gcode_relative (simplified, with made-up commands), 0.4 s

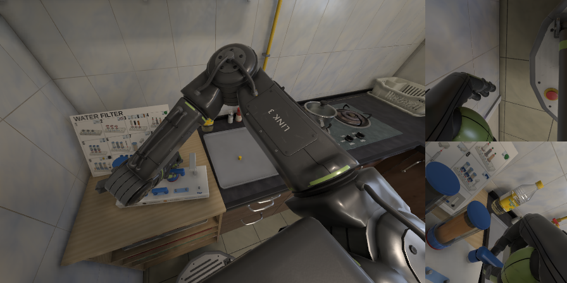R 408 -27 1017, 7 -32 -95, 92 -33 19, 4, tips 17 34 124, 16 62 125, 7 45 63, -10 43 56, -22 42 51. L 28 257 495, -76 -24 -61, -39 -59 71, 96, tips 15 12 123, 21 -106 124, 4 -106 125, -13 -107 122, -28 -104 102. Base. Head -25 45. Camera 96 -32 1445, 64 -30 -71, -42 -91 0

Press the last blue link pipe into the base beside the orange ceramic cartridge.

T1 G91 G1 X-1.5 Y2.5 Z-78.2 A0.2 B-0.2 C1.1 S0.0
